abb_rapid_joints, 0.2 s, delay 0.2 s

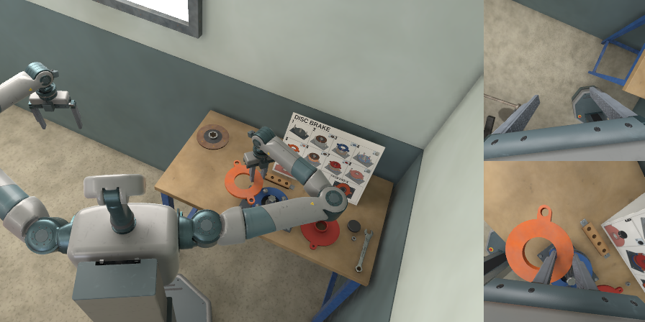R joints 105 85 -97 127 -86 96 28, 413 -469 133, 0 -3 -100, 25 -97 3, 40. L joints 118 50 -103 97 -71 96 -133, 595 323 270, 0 0 -100, 0 -100 0, 128. Torso joints 671. Base. Camera -464 -218 1442, 59 -12 -80, -8 -99 8
T_ROB_R: MoveAbsJ [105.2,84.9,-97.5,127.2,-85.6,96.2,28.0], vmax, fine, tool0;
T_ROB_R: g_MoveTo 39.9;
T_ROB_L: MoveAbsJ [118.1,49.7,-102.8,97.3,-71.1,96.4,-133.3], vmax, fine, tool0;
T_ROB_L: g_MoveTo 128.0;
Set_torso [670.7];
Set_base [0.0,0.0,0.0];

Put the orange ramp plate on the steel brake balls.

T_ROB_R: MoveAbsJ [104.7,90.0,-95.7,123.6,-85.2,97.8,-1.8], vmax, fine, tool0;
T_ROB_R: g_MoveTo 25.4;
T_ROB_L: MoveAbsJ [118.0,49.8,-102.8,97.4,-71.2,96.4,-133.3], vmax, fine, tool0;
